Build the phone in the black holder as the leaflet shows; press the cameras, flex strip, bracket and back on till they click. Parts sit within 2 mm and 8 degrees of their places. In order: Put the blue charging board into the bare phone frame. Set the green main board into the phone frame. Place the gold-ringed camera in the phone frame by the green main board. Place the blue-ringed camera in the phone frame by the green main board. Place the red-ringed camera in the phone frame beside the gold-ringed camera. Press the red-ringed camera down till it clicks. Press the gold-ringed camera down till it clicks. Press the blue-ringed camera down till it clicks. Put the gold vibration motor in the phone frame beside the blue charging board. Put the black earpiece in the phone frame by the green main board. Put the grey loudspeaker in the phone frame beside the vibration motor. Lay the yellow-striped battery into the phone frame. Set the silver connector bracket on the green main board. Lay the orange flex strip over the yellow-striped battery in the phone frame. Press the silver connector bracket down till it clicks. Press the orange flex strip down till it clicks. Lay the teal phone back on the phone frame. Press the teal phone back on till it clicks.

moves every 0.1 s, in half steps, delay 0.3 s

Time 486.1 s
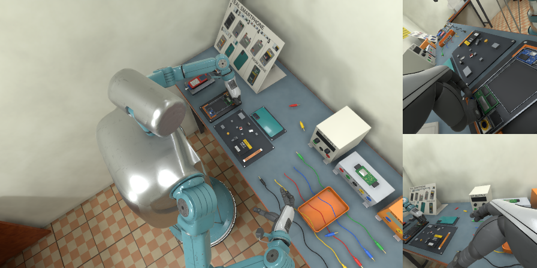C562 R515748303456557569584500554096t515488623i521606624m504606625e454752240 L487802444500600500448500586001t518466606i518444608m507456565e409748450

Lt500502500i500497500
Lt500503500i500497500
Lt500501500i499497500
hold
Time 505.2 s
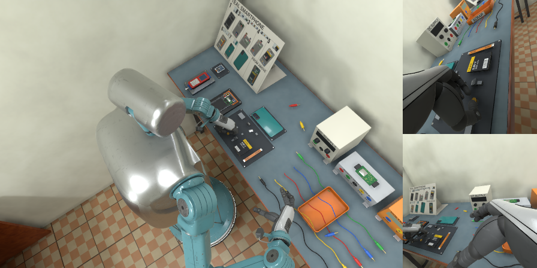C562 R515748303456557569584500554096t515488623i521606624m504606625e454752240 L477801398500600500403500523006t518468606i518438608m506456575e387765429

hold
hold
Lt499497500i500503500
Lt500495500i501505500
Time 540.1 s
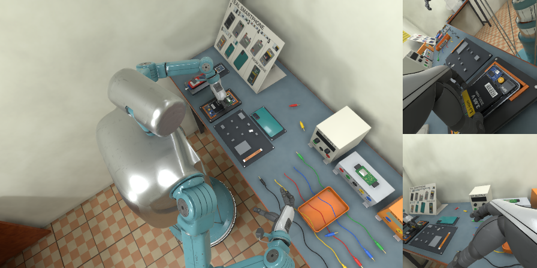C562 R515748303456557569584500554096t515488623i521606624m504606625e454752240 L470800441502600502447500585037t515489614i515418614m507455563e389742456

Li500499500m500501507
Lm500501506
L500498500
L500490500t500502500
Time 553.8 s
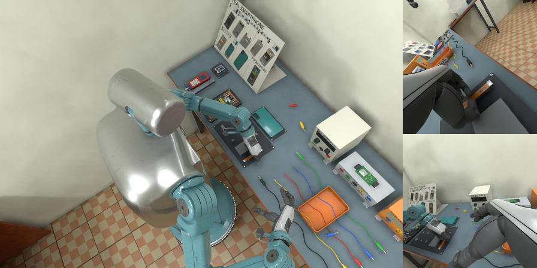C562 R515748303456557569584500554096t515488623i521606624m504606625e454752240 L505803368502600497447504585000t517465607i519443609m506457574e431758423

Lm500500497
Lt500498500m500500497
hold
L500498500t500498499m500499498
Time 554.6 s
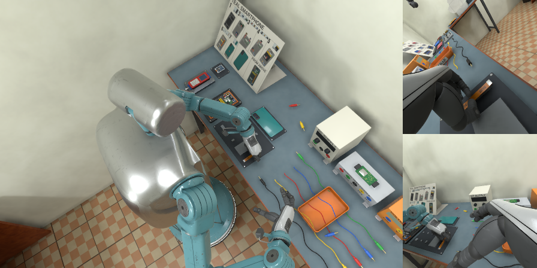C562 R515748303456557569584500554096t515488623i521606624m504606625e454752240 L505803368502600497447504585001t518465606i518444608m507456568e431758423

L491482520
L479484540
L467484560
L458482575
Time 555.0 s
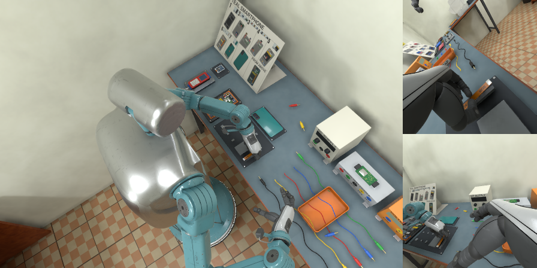C562 R515748303456557569584500554096t515488623i521606624m504606625e454752240 L505799369502600497447504585001t518465606i518444608m507456568e431758425

L454484583500500500500
L454486586
L452490587
L452494587
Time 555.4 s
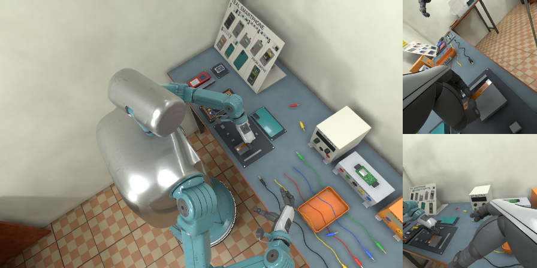C562 R515748303456557569584500554096t515488623i521606624m504606625e454752240 L498795382502600497447504585001t518465606i518444608m507456568e424756433

L454496589
L455500588
L454506586
L454510586
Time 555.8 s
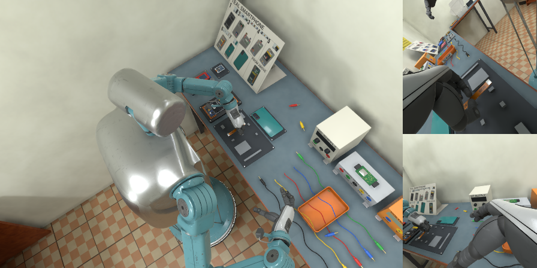C562 R515748303456557569584500554096t515488623i521606624m504606625e454752240 L488793400502600497447504585001t518465606i518444608m507456568e411753445

L452512587
L454514583
L459516574
L468516559
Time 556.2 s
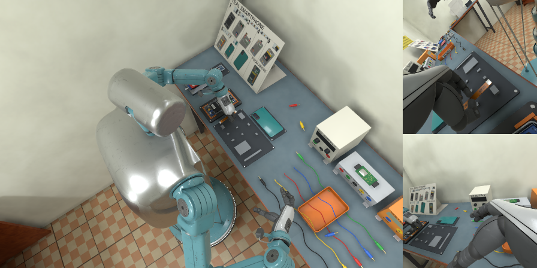C562 R515748303456557569584500554096t515488623i521606624m504606625e454752240 L478794418502600497447504585001t518465606i518444608m507456568e398747452

L479512540
L488508523
L495504509
hold
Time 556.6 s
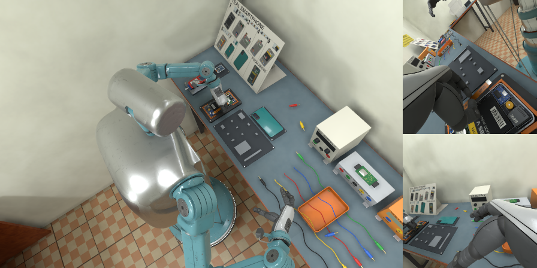C562 R515748303456557569584500554096t515488623i521606624m504606625e454752240 L470797432502600497447504585001t518465606i518444608m507456568e389743455

hold
hold
L503504500500504500500
L503510500500508500500
L503512500500510500500
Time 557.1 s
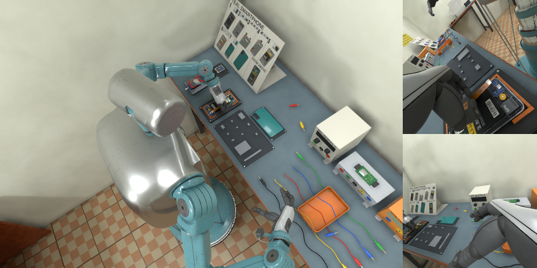C562 R515748303456557569584500554096t515488623i521606624m504606625e454752240 L469798434502600497447504585001t518465606i518444608m507456568e388742456

L502512499
L500508500
L500506500t500499499
Lt500499500i500501500
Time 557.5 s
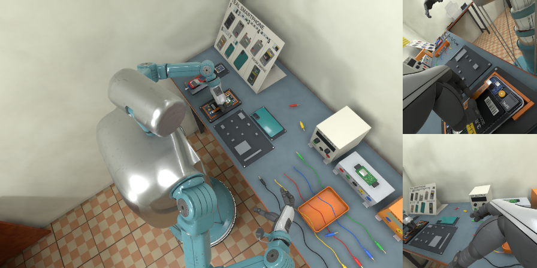C562 R515748303456557569584500554096t515488623i521606624m504606625e454752240 L470800434502600497451504587001t518465606i518444608m507456568e390743455

L500502500500502500500t500501500i500499500
Li500498500
Lt500503500i500497500
Lt500503501i499497500
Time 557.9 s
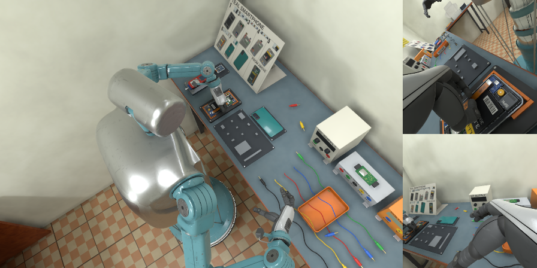C562 R515748303456557569584500554096t515488623i521606624m504606625e454752240 L470801434502600497452504587001t518466606i518444608m507456568e390743455

Lt500503500i499497500m500500501
Lt499500500i500497500m500501503
Lt500499500m500501505
Lt500499500m500500505
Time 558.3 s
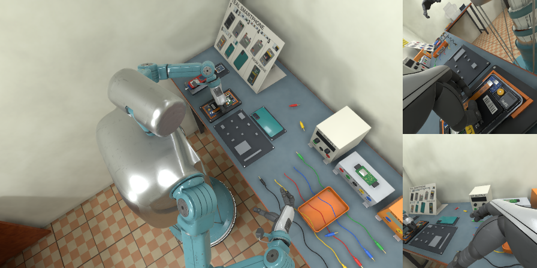C562 R515748303456557569584500554096t515488623i521606624m504606625e454752240 L469801434502600497452504588005t518468607i518441608m507456568e390743455

hold
hold
Rt505503501i500503499
Rt534524501i501513494m500508499
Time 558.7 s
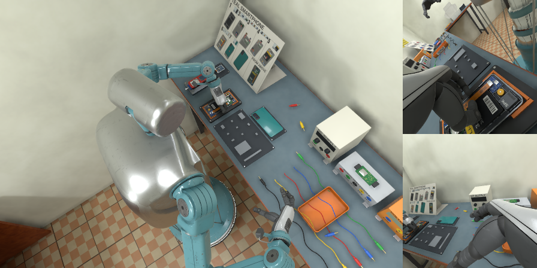C562 R515748303456557569584500554096t515488623i521606624m504606625e454752240 L469801434502600497452504588006t518468607i518438608m507457573e390743455

Rt557554489i503522488m500522494 Lm500500501
Rt553580469i505531477m500535486
Rt515588454i504525479m500532484
Rt485567461m500521486
Ri501507493m500512489
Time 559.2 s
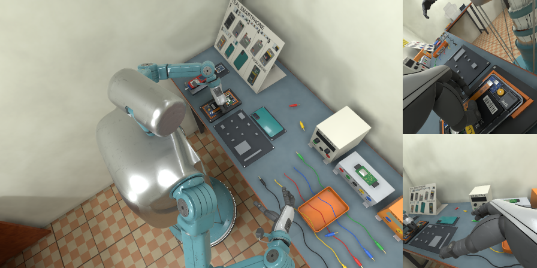C562 R515748303456557569584500554092t549509624i522617619m504616624e454752240 L469801434502600497452504588006t518468606i518438608m507456574e390743455

Rt488511494i499500500m500505495
Rt495495506i494479516m500483512
Rt493479512i491445527m500428519
Rt484466512i493421520m501399486
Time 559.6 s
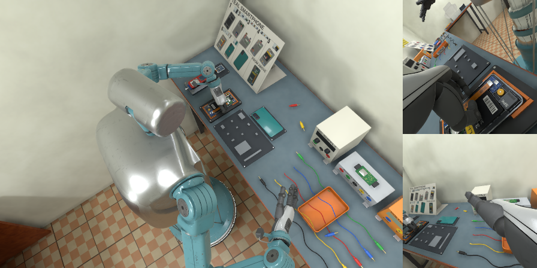C562 R515748303456557569584500554030t564599576i526639602m504649606e454752240 L469801434502600497452504588006t518468606i518438608m507456574e390743455

Rt472457502i498431506m502419457
Rt472462495i501460497m501464457
Rt480476494i500485497m501493481
Rt490489496i500496499m501498493
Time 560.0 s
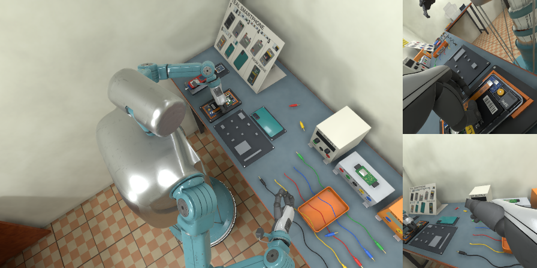C562 R515748303456557569584500554000t551583587i517589628m504580622e454752240 L469801434502600497452504588006t518468606i518438608m507456574e390743455

Rt495497497i500496499m501499494
Rt497498498i500498500 L500496500
Ri500498500m500500498 L500490500
L500482500t500495500i500506500
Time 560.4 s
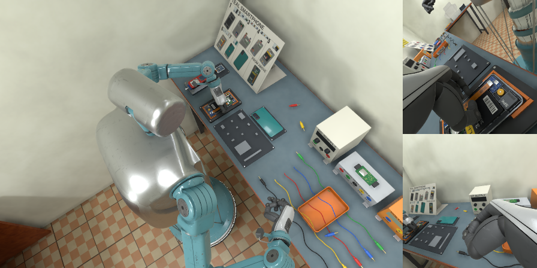C562 R515748303456557569584500554000t524547583i517551625m506544579e454752240 L469801434502600497452504588006t518468606i518438608m507456574e390743455

L500478500
L508478514500498500500
Ri500499500 L522482536503494500500
Ri500500501 L533490550504492502500
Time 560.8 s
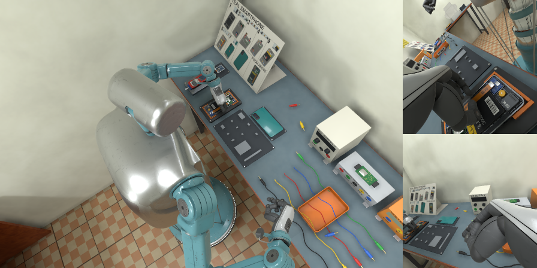C562 R515748303456557569584500554000t521545581i517547624m506543574e454752240 L470799434502600497452504588004t518467606i518439608m507456574e390743455

L534500552505490503500t500503499i500501499
L526504538t500500498i500503498m500500498
Lt500502500i500500499m499500500
Lt500498499i500502499m500500499
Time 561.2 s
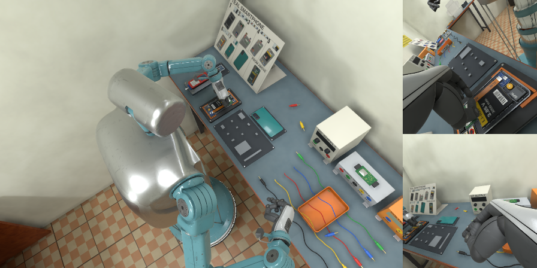C562 R515748303456557569584500554000t521545581i517548625m506543574e454752240 L473796441501600498449502586000t518463607i518444608m507456574e393741456

L500500500t500498499i500502499m500500497
hold
L501502502t500498500m500500497
L501508502t500500502i499497502m500500502
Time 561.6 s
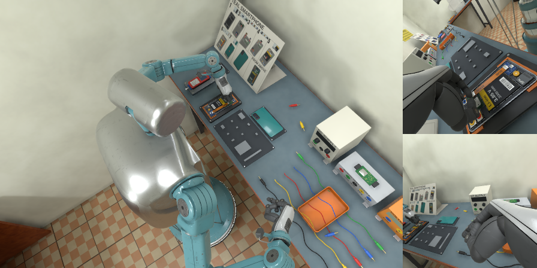C562 R515748303456557569584500554000t521545581i517547624m506543574e454752240 L476796445500600500447501585000t518464605i519445607m506456573e397741456

L501516502501498502500m500501503
L498518501
L500516500500500500500i500499500m500500502
L500514500
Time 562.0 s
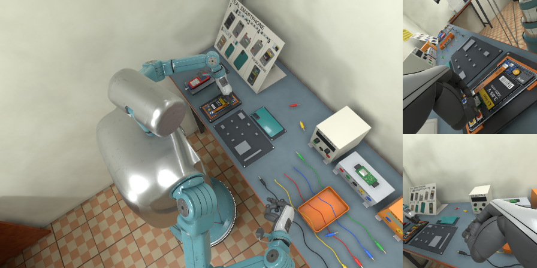C562 R515748303456557569584500554000t521545581i517547624m506543574e454752240 L477797446500600500447500585000t518462606i519445607m507456571e397742456

L500514500
L500514500
R500502503 L499516498
R497506515499494498500 L499518498
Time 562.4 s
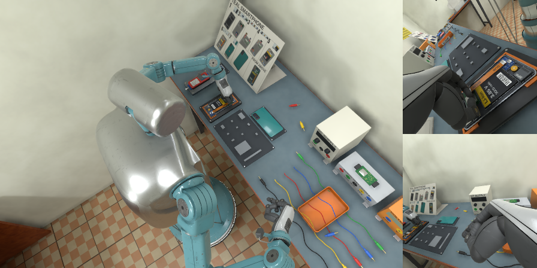C562 R515748303456557569584500554000t521545581i517547624m506543574e454752240 L477801446500600500447500585000t518462607i519444608m507457574e398743456

R494512533499488498500 L499520498
R488522558497480497500 Lt500499500i500500501
R484532579496472495500 Lt500497499i500502500m500500497
R483536593496468495500 L497512500
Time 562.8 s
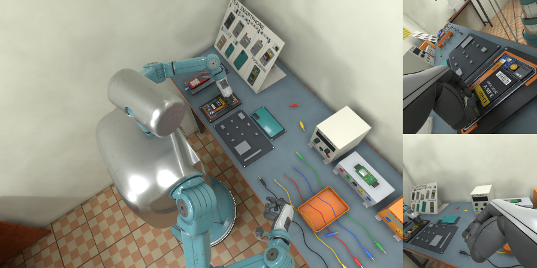C562 R515749305454558568583500556000t521545581i517547624m506543574e454752240 L477801446501600500446500584000t518463606i519444606m507457574e398743455

R482538599498468494500 L498504501m500500497
R480536603498472494500 L497494503m500500497
R480534603498476494500 L497486503m500500497
R480534603498480494500e560528552 L498478501t500502502i499498502m500500502
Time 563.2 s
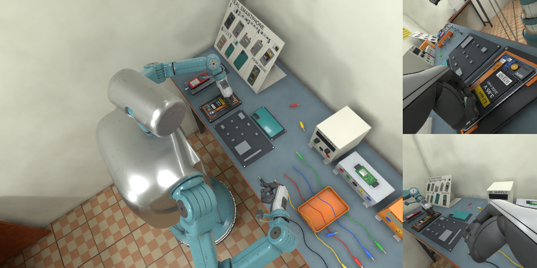C562 R511755321443560556570499571000t521545581i517547624m506543574e463754242 L477801446501600500447500585000t518461604i519446605m507457572e398743455

R482534602498484494500e552532564 L500478500m499499503
R483530603498488494500e543532573 L499486498500494500500m499499503
R485528605498492494500e534530578 L497492497500488500500i500499500m500500502
R485528605497496497500e525530582 L495498494500478500500m500500502
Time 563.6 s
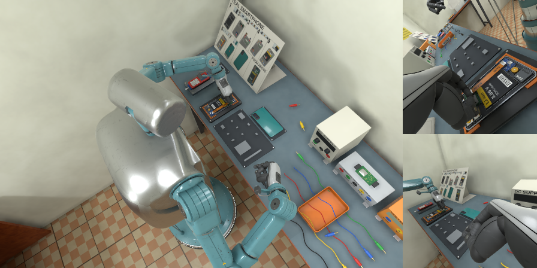C562 R506763342437564545556498583000t521545581i517547624m506543574e476758249 L477798446500600500447500585000t518461606i519445607m507457571e398743456

R485528605497498497500e518528586 L494500492500470500500
R485526605499500496500e511526586 L494500492502466499500m500500501
R485524605499502496500e505522586 L494500492500464497500
R483524603497504497500e501518587 L492500491499462498500
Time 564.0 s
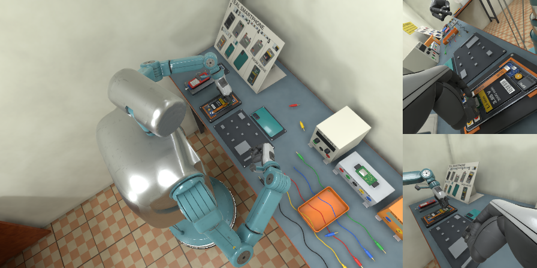C562 R503769363436566539551498586000t521545581i517547624m506543574e484764265 L476797445500600500437500578000t518462607i519444608m506456573e395742456

R483524603497504497500e498512587 L492500491499462498500
R483526603e499506585 L491502492500462500500
R482526602499500498500e519494572 L492502491502462499500
R481526600499498498500e543480563 L492500491500462497500
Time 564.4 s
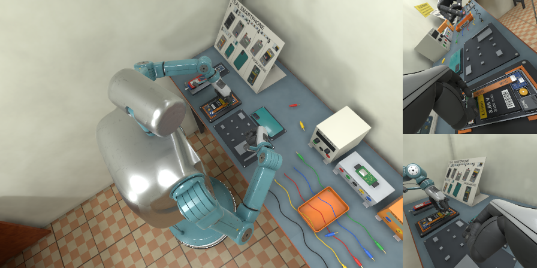C562 R499774384438569538552498586000t521545581i517547624m506543574e485769283 L475797443501600501419500559000t518462607i519444608m506456574e387741456

R481526600499496498500e555470561 L494500492499462498500
R480528599499494498500e551464569 L494502492499464498500
R478528600499490498500e530468581 L492502491499464498500
R477530598499488498500 L492500491499462498500
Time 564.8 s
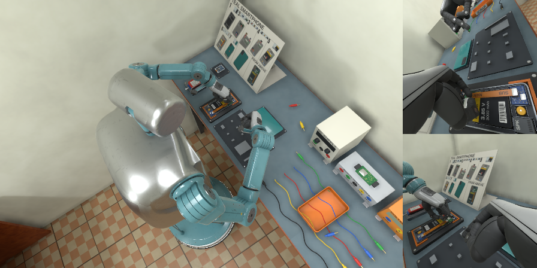C562 R495780405439570537550499586000t521544581i517547624m506543574e490768299 L473797441502600501406501535000t518462607i519444608m506456574e380741455

R475530597500486500500 L492502491500462500500
R476526589500486500500e501454594 L492502491500462500500
R478524577498486501500e507446585 L492502491499462498500
R486518555500490500500e507452566 L492502491500462497500
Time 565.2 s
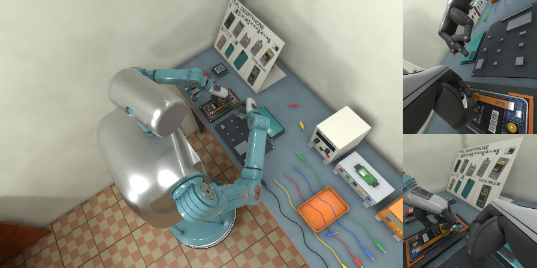C562 R490786425437571531543500590000t521544581i517547624m506543574e496761315 L472797440502600501400502509000t518462607i519444608m506456574e376744452

R489514537500494500500e502464547 L492504491502462499500
R486520527e495474535 L495502491500462500500
R479530525e487482531 L492504491499462498500
R481532518e486488527 L492502493499466498500
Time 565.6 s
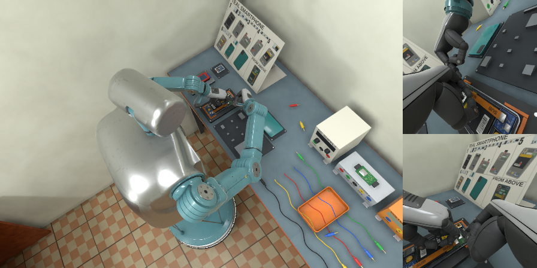C562 R486790439434571524535500594000t521544581i517547624m506543574e497751333 L470798438503600502402503482000t518462607i519444608m506456574e373750446

R486530511e486490521 L495502494500472500500
R492524506e490492516 L498502494500480500500
R495520504e492494512 L496504495500486500500
R496516501e493496508 L499508498
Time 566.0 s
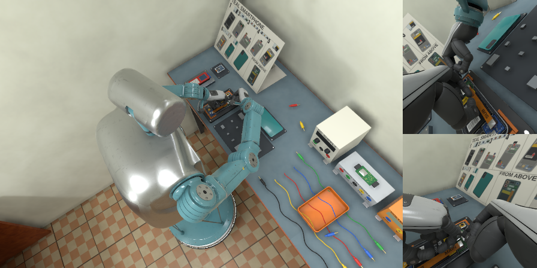C562 R482796443434571524534500594000t521544581i517547624m506543574e495747340 L469798436503600501410503457000t518462607i519444608m506456574e373756437

R494520499e493498508 L500514500
R496524498e493500508 L500516500500500500500
R495528497e491500508 L500516500
Ri499504502 L501514502
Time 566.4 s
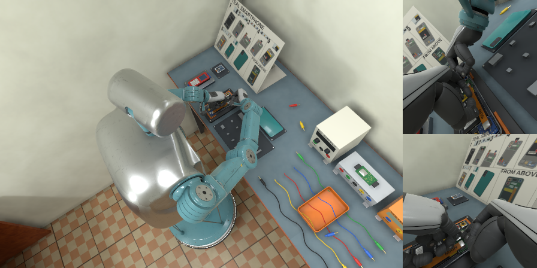C562 R481798445434570525534499594000t521544581i518544623m506543574e493745342 L468799435503600502414504450000t518462607i519444608m506456574e373759433

L501514502
Ri498508503 L500516503
Ri498509503 L500518503
Ri497510504 Lt500502501
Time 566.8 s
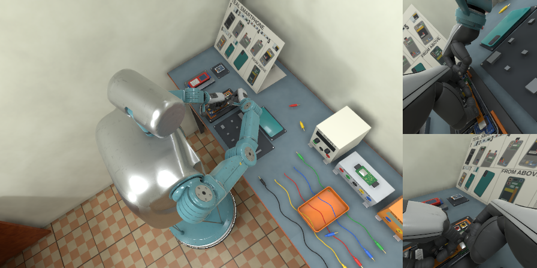C562 R481798446433570526535499594000t521544581i519541622m506543574e493744344 L468801435504600502414504450000t518462606i519444607m506456574e373760432

Ri497511504 Lt500500501i500501500m500500499
R499522493 L498510501500500503500t500499500i500502500m500500497
R501516492i497514504 L498504501
R504510492e512502490 L498494501m500500497
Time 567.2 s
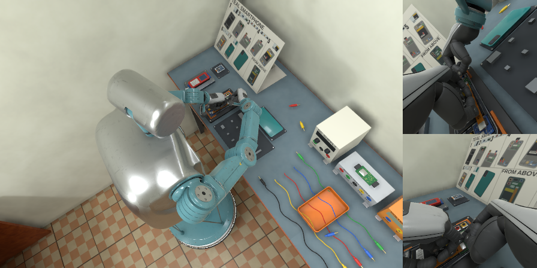C562 R481798445433570525535499594000t521544581i518542622m506543574e492744344 L469802435504600502414505450000t518461604i519445606m506456574e373760432

R507504492i497513504e520496489 L498486501m500500497
R506490495e526492487 L501478502t500502502i499497502m500500502e503492513
R502478493i497512503e529492485 L503472500m500501504
R501476482i499505501e536498471 L500444500
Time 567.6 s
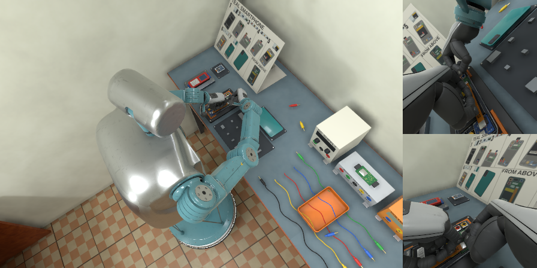C562 R481798445433570525534500594000t521544581i518546624m506543574e494744343 L468801435503600502414504449000t518460605i519447606m506456570e373760432

R500480464i501495499e545504454 L499418498m500500502
R501478438500502500500i501492498e563504426 L500438500
R501470415500504500500 L500476500
R505460401501508502500 L500498500
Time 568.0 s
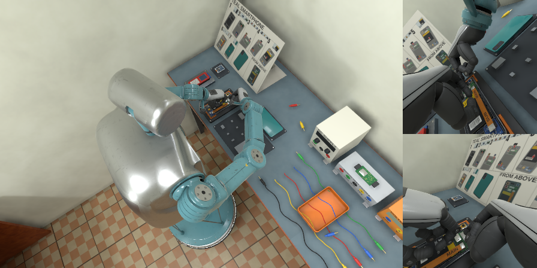C562 R482794442434571524534500594000t521545581i516555627m506543574e500743339 L468792436503600502414504450000t518462606i519444608m507457574e374758435

R508452401500512503500
R510452410500510503500
R510458423498508501500
R509470444
